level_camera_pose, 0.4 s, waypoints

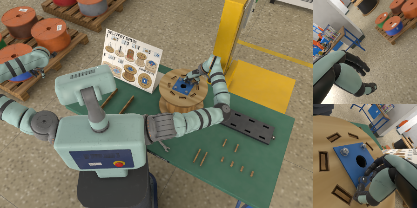R 183 1097 908, 0 100 0, -98 0 20, 12, tips 14 22 90, 14 57 91, 6 37 62. L -611 941 845, 0 100 0, 93 0 -38, 27, tips 13 -20 104, 18 -59 105, 3 -59 105. Base. Camera 1289, -1 82 57, 100 1 0
R546774477500600500402500520012t500500500i500500500m500500500 L347735461500600500593500462027t500500500i500500500m500500500 B500500500

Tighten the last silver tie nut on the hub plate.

R546774477500600500427500432011 Lm500501500
